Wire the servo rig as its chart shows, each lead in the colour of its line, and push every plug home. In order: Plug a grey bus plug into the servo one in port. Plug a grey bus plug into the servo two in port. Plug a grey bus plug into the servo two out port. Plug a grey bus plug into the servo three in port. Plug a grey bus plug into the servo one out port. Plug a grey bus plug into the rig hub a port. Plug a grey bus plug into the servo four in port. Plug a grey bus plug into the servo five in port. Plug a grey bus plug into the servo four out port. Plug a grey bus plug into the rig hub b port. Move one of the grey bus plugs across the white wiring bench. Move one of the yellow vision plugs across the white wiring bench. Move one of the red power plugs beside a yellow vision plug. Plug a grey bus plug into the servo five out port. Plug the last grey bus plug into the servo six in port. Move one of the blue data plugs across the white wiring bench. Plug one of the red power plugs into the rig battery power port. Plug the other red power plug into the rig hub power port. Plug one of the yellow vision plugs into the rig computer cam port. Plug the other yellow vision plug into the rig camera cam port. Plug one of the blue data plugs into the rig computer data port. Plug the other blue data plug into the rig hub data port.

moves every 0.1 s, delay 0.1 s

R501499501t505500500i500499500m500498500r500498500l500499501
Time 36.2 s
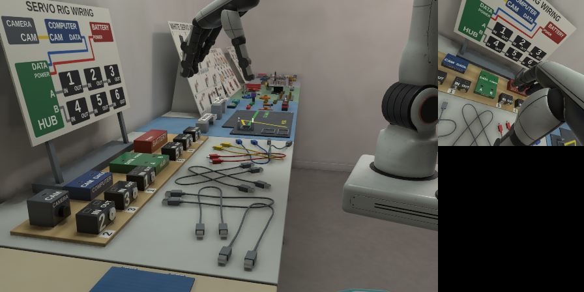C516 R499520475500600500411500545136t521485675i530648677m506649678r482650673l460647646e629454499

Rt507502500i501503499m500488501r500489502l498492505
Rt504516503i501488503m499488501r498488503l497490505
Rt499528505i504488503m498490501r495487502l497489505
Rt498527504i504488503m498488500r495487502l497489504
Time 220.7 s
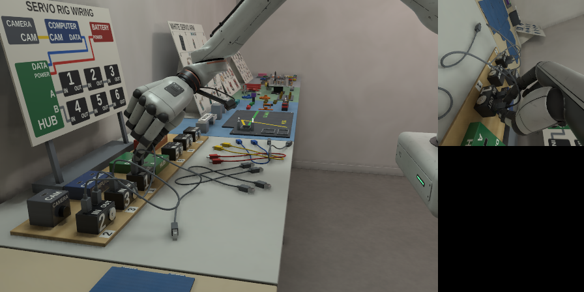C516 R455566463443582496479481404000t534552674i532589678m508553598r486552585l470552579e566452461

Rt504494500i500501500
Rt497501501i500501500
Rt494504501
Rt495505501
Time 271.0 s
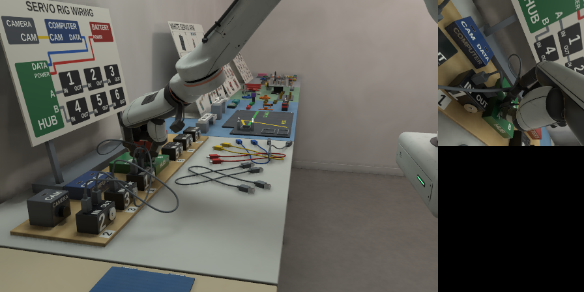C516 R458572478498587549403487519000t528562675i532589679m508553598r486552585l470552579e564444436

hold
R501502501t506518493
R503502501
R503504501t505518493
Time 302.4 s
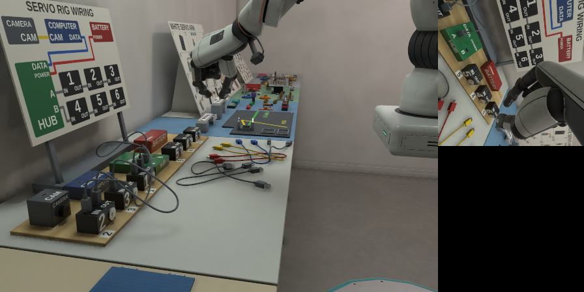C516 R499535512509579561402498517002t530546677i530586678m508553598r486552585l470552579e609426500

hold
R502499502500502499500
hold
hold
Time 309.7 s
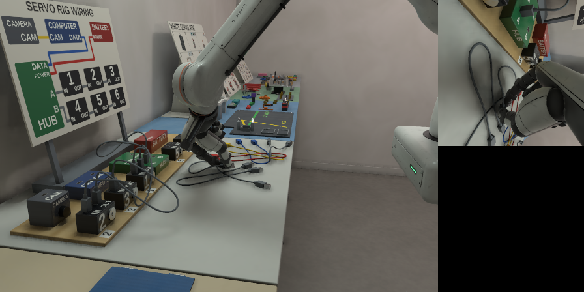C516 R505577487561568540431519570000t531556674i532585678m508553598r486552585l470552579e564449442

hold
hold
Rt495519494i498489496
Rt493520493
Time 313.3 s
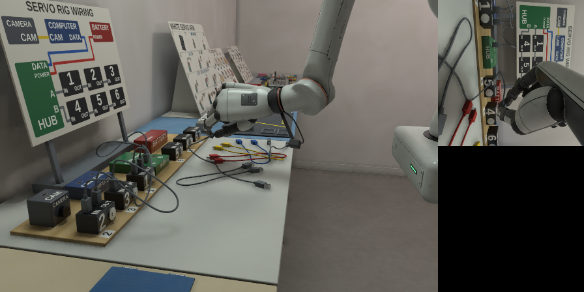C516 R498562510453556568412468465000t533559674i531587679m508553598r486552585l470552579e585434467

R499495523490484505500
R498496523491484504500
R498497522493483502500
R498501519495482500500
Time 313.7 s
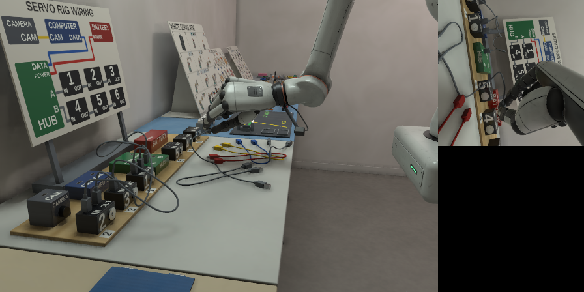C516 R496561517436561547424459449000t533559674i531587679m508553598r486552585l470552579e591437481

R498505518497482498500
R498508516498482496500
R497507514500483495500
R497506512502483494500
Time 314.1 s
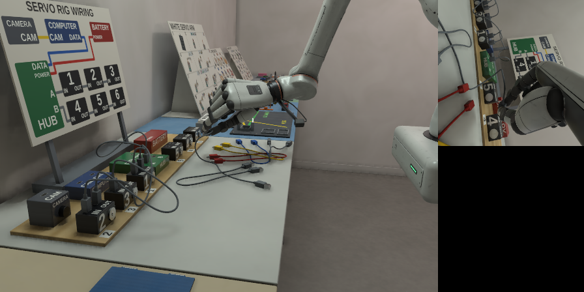C516 R495565522429565528437461433000t533559674i531587679m508553598r486552585l470552579e592442489

R497505510503483493500
R497505509504484492500
R497505508506485492500
R497505507507486491500
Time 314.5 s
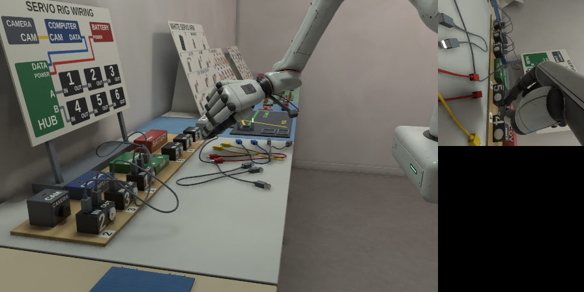C516 R493568526432572513455473415000t533559674i531587679m508553598r486552585l470552579e590449496

R497504506507486491500
R496503505508486490500
R496504504509488490500
R495504504509489490500
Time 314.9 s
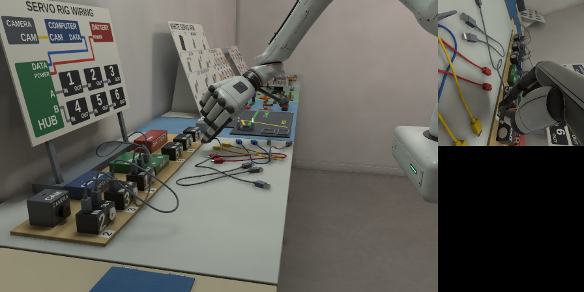C516 R492571528440580509471489405000t534559674i531587679m508553598r486552585l470552579e586452496

R492505503508490491500
R487505504505494494500
R483505503
R487503502501500499500
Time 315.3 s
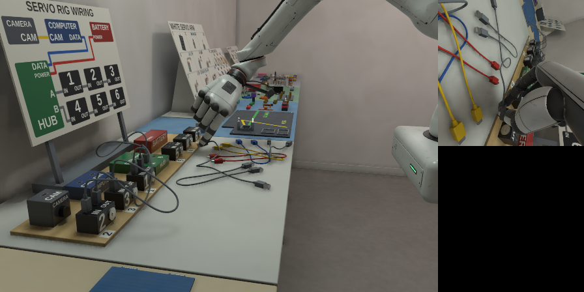C516 R486575530447584510481499402000t534559674i531587679m508553598r486552585l470552579e580457497

R492499501501500501500
R496494500501500503500
R498491500501500505500
R497490500501500506500
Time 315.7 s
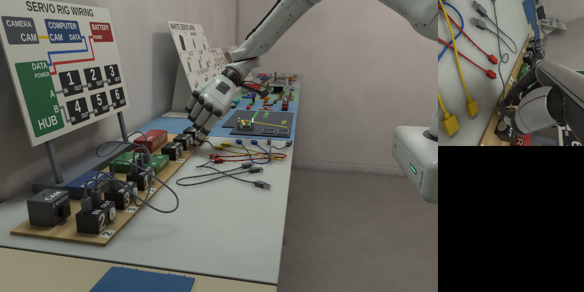C516 R483573531444582511481500402000t534559674i531587679m508553598r486552585l470552579e580457496

R496491501502500506500
R495493501502500505500
R495495501501500505500
R495497501501500506500
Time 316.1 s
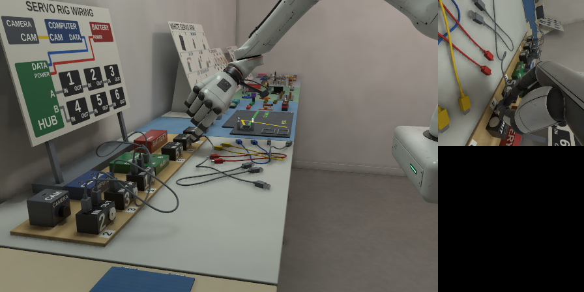C516 R481570531438577512481500402000t536560673i531587679m508553598r486552585l470552579e581456496

R496499500501500506500
R497499500501500506500
R499498500501500505500t496507498
R499497500501500505500
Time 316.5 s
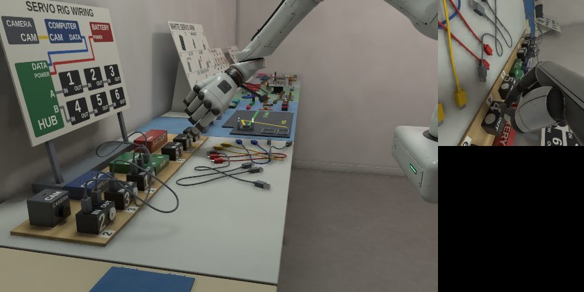C516 R479569532432572513481500402000t536565672i530580677m508553598r486552585l470552579e581456496

hold
Rt497506497
hold
hold
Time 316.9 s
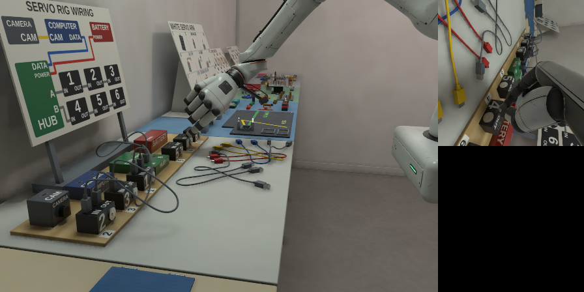C516 R478569532430570513481500402000t534565672i530581677m508553598r486552585l470552579e582456497

Rt495482505i500504501
hold
hold
hold
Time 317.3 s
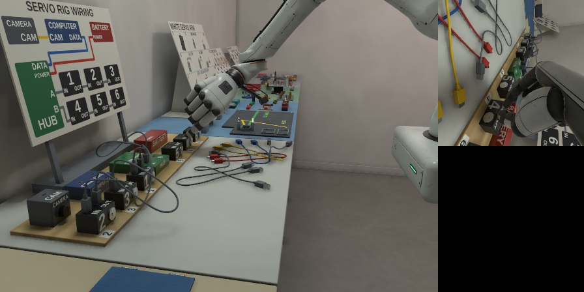C516 R478569532430570513481500402000t530549676i530584678m508553598r486552585l470552579e582456497

hold
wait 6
R500499498
hold
hold
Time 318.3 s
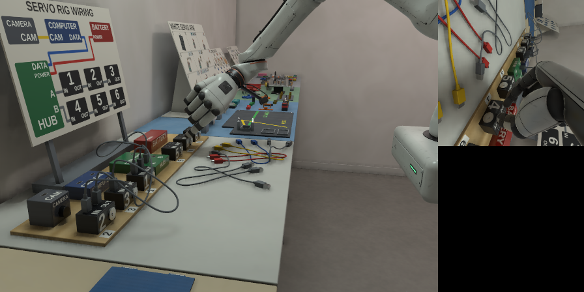C516 R478569531430570513481500402000t529548677i530584678m508553598r486552585l470552579e581456497

hold
R507496496499505500500
R513493492498510499500
R518491488497514499500
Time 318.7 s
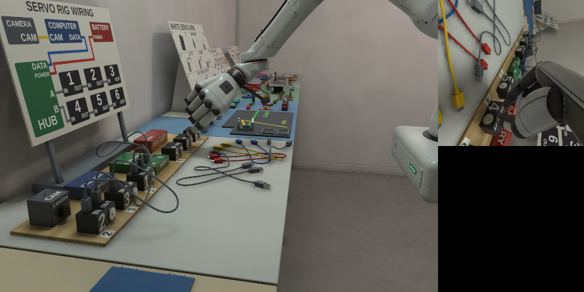C516 R481568530431571517474498404000t529548677i530584678m508553598r486552585l470552579e584452494

R520492486497516498500
R522496483497517497500
R522500481498517496500
R522504480499516495500
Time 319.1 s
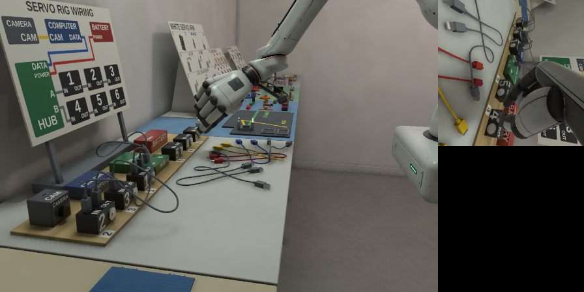C516 R490566524441574531449496414000t529548677i530584678m508553598r486552585l470552579e590440485

R520504480499514494500
R517504483499511494500
R513502488500508496500
R507501494
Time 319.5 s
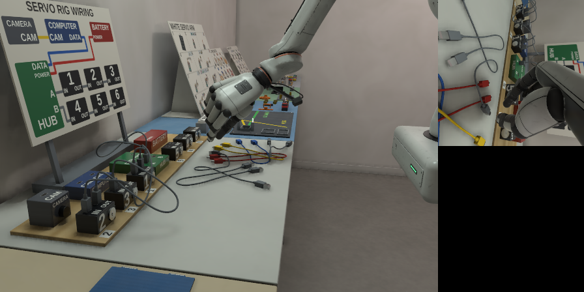C516 R498569518453578540435499424000t529548677i530584678m508553598r486552585l470552579e594434478

R502500498500501499500
hold
hold
R496511503500499500500
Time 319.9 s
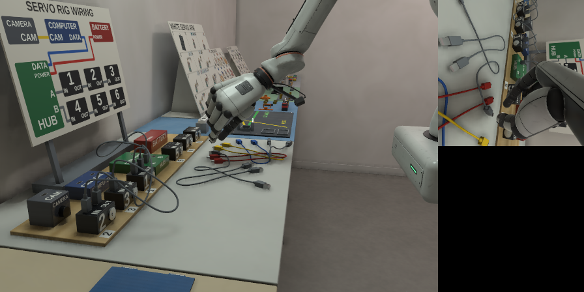C516 R499569518454579540434500425000t529548677i530584678m508553598r486552585l470552579e594433477

R492522507500498500500
R494525506
R498520503
R500511500
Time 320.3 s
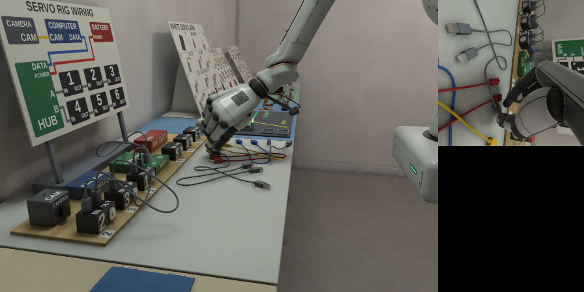C516 R496579520453579539435500424000t529548677i530584678m508553598r486552585l470552579e588440483

hold
Ri500499500
Ri500500501
hold
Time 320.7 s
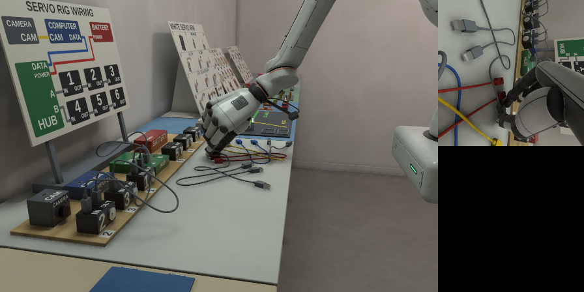C516 R496580520453579540435500424000t529548677i530584678m508553598r486552585l470552579e587441483

Rt499509498i500495499
hold
Rt500509498i501495499
Rt501509497i500495498
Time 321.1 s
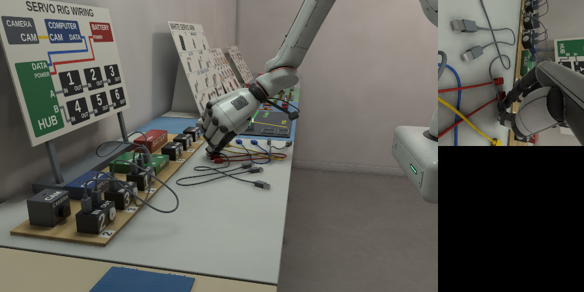C516 R496580520453579540435500424000t529553676i530582678m508553598r486552585l470552579e587441483

Rt502510497
Rt502509497i500494498
Rt502507498
hold
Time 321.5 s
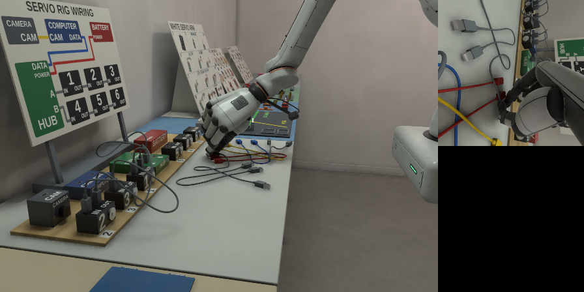C516 R496580520453579540435500424000t530555675i531583678m508553598r486552585l470552579e587441483

hold
hold
R499496502501499501500
R497494506502497503500
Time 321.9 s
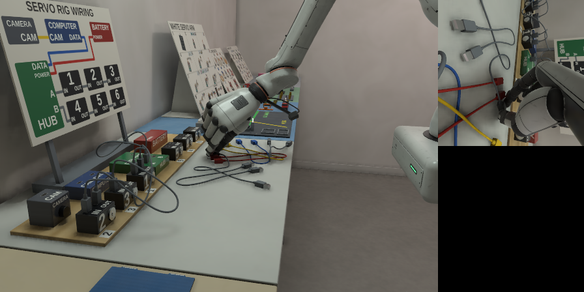C516 R495579520452579540436500423000t530555675i532583678m508553598r486552585l470552579e588440483

R494495510504495505500
R493499512504494505500
R494503510503496504500
R497505506502498503500
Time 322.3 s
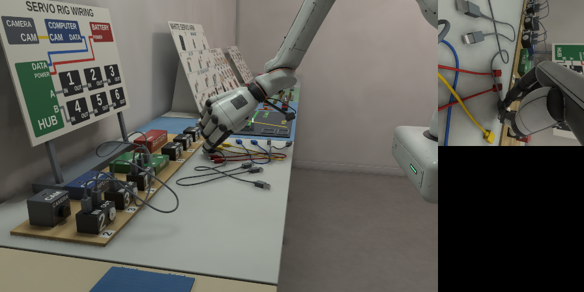C516 R492578525445573540442500419000t530555675i532583678m508553598r486552585l470552579e587444487

R499504501501499502500
hold
R501499500
hold
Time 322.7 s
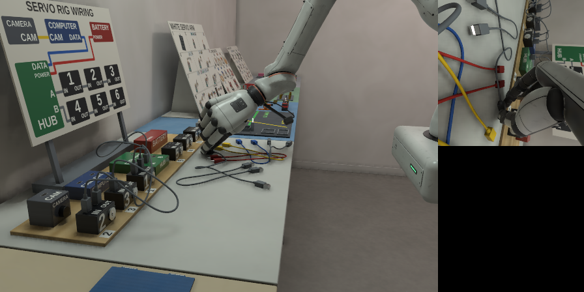C516 R491579526443572540442500418000t530555675i532583678m508553598r486552585l470552579e586445488

Rt501502499i500498499
Rt504496500i500502500
Rt505497499i500502500
Rt504497499i500503500
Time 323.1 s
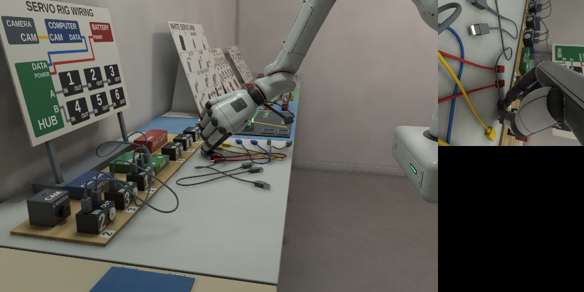C516 R491579526443572540442500418000t533552675i532585678m508553598r486552585l470552579e586445488

Rt501497500i500501500
Rt500497501
Rt499499501i500499500
Rt498501501
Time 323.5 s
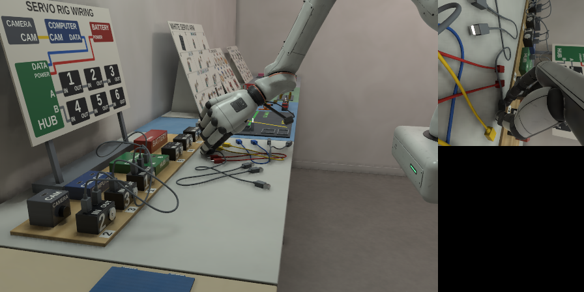C516 R491579526443572540442500418000t534550675i532586678m508553598r486552585l470552579e586445488

Rt499503501
Rt499502500
Rt499500500
Rt500498500
Rt499497500i499500500
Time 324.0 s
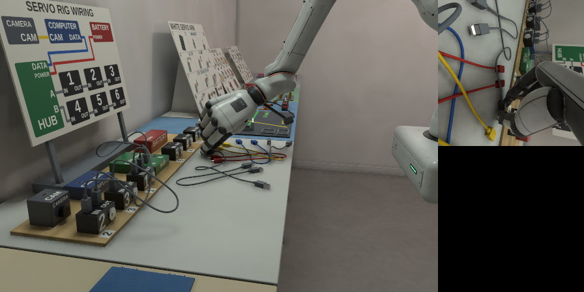C516 R491580526443572540442500418000t532551676i532585678m508553598r486552585l470552579e586445488

hold
R503499496501501501500t499498501
R508500491502502503500t499497501i499500500
R510500489503503504500
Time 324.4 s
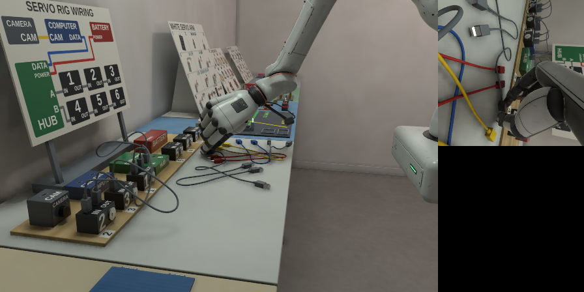C516 R493580524442570542441500419000t531548677i531585678m508553598r486552585l470552579e586444487

R509500491503503504500t499498501i499501500
R505501494502502502500
hold
Rt499500500
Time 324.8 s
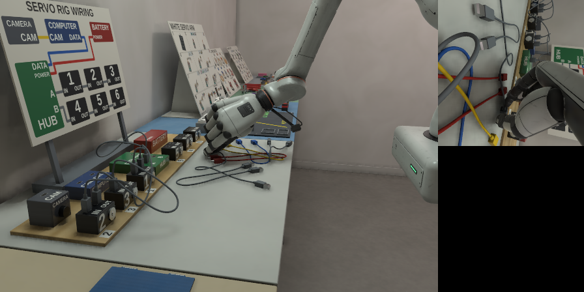C516 R495580522441567546439500421003t530545678i530586678m508553598r486552585l470552579e587443486

R501499500t501500499
Rt499503499
Rt499512497i501495499
Rt498512497
Rt499511497i501495499
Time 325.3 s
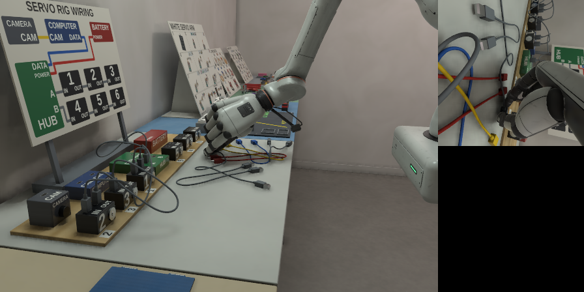C516 R495580522441567545439500421000t529552676i530584678m508553598r486552585l470552579e587443486

Rt500511496i500495498
Rt502511496
Ri500494498
Rt502508497
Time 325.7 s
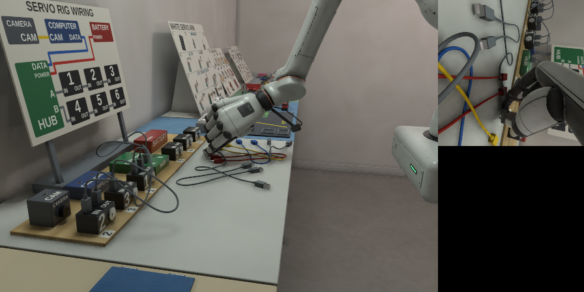C516 R495580522441567545439500421000t529557674i531585678m508553598r486552585l470552579e587443486

hold
hold
R501486499t502508498
R501473499t503507498
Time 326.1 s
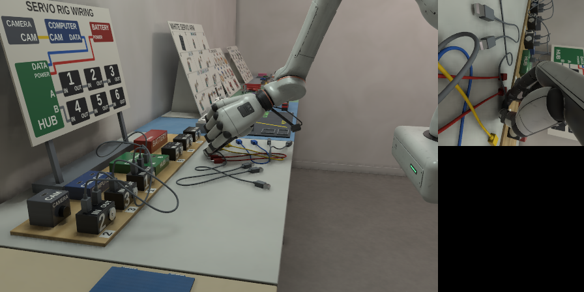C516 R495578522441567545439500421000t530557674i532585678m508553598r486552585l470552579e588442485

R500466500t504507498i499492498
R499471500501501501500
R493481501501504503500
R486492501502507504500
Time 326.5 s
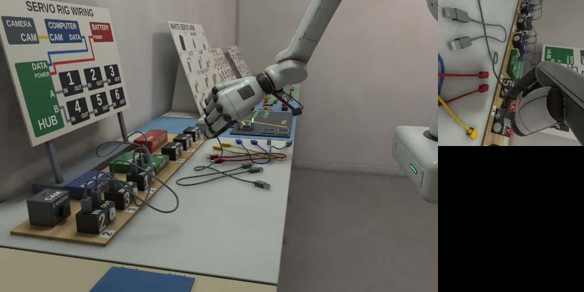C516 R494566522441566547437500422000t532557674i532585678m508553598r486552585l470552579e592436480

R479498503504510506500
R473500503506513507500
R472501503508514506500
R474501502508513505500
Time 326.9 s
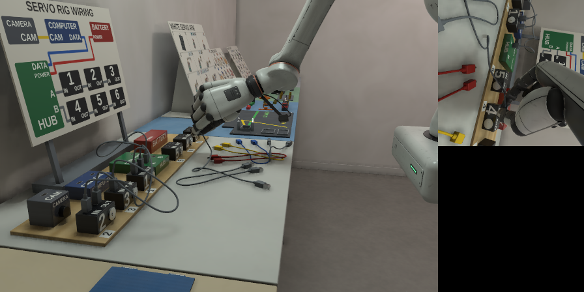C516 R482566525446557562424499435000t533557674i532585678m508553598r486552585l470552579e585438476

R480501501507510504500
R486502501505507502500
R494507501503504501500
R498512500
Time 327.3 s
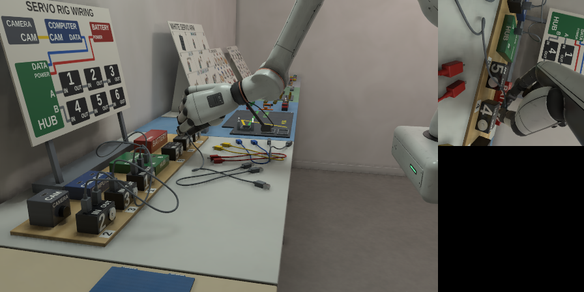C516 R476567526452551572417500444000t533557674i532585678m508553598r486552585l470552579e579441474

R500512500501500501500
R500507500
hold
hold
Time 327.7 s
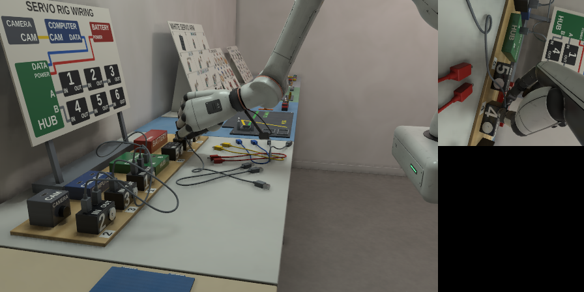C516 R476570526452550572417500444000t531556675i532585678m508553598r486552585l470552579e577444475

hold
R501504500
hold
R501504500t501507498
hold
R501504500
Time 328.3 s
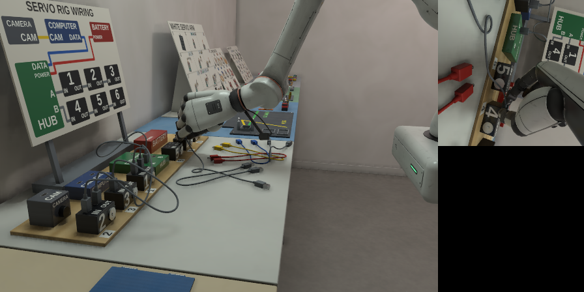C516 R476570526452550572417500444000t530556675i532585678m508553598r486552585l470552579e577444475

Rt503508498
hold
R501504500t505508497
R501505500
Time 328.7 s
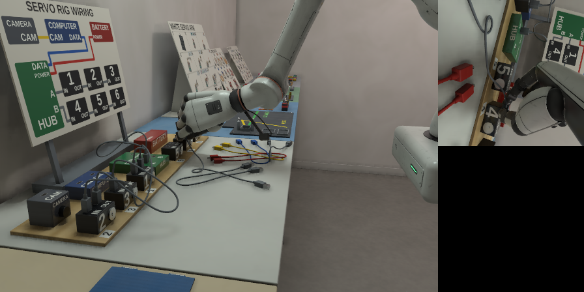C516 R476570526452550572417500444000t530556675i532585678m508553598r486552585l470552579e577444475

hold
hold
hold
Rt496519494i498489496
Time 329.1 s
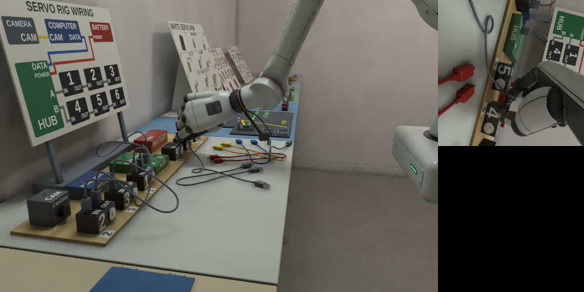C516 R476571526452550572417500444000t531556675i532585678m508553598r486552585l470552579e576444475

Rt494520493
Rt493519493
Rt498517494i499486496
Rt502515495
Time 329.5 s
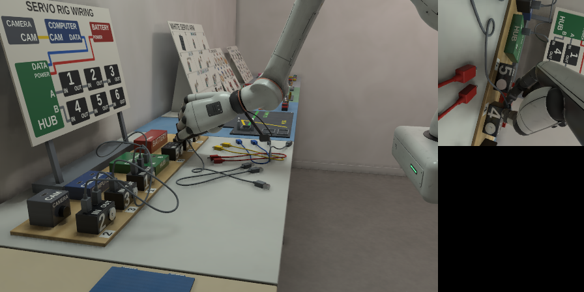C516 R476571525452550572417500445000t523560674i531586679m508553598r486552585l470552579e576444475

Rt507514495i499486496
Rt510514495
hold
hold
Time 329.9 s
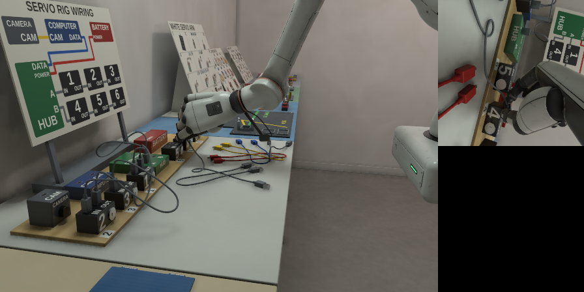C516 R476571525452550572417500445000t526559675i531586679m508553598r486552585l470552579e576444475

hold
R503491497
R507483494499498500500
R509485496497495501500
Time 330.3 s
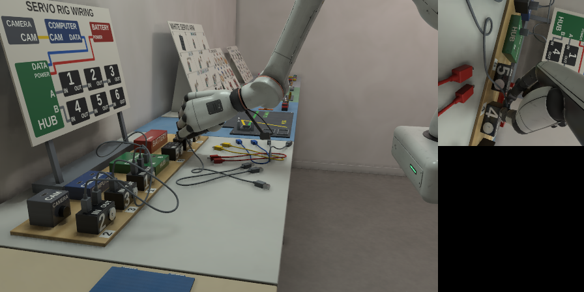C516 R477568524451550571417500444000t529560675i531587679m508553598r486552585l470552579e579441473

R511494502494493502500
R512500506492489502500
R513503507490486502500
R514504507489485501500
